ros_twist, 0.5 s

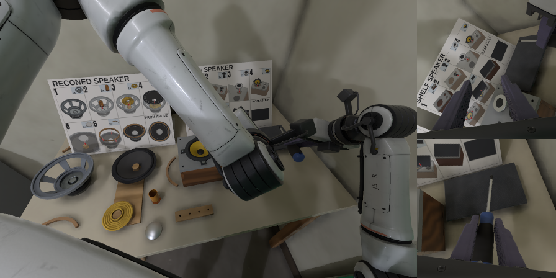R 591 -131 132, 47 32 -82, 21 -95 -25, 29. L 506 23 245, 90 6 -44, -25 -74 -62, 54. Base. Head 18 46. Camera 147 25 536, 66 22 -72, 31 -95 0

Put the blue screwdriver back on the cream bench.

right_twist: {linear: {x: -0.008, y: -0.027, z: -0.014}, angular: {x: -0.09, y: -0.07, z: 0.06}}
right_gripper: {position: 0.000}
left_twist: {linear: {x: 0.025, y: 0.003, z: -0.002}, angular: {x: -0.14, y: 0.09, z: 0.10}}
left_gripper: {position: 0.094}
cmd_vel: {linear: {x: 0.000, y: 0.000}, angular: {z: 0.000}}
head: {pan: 0.00, tilt: 0.00}
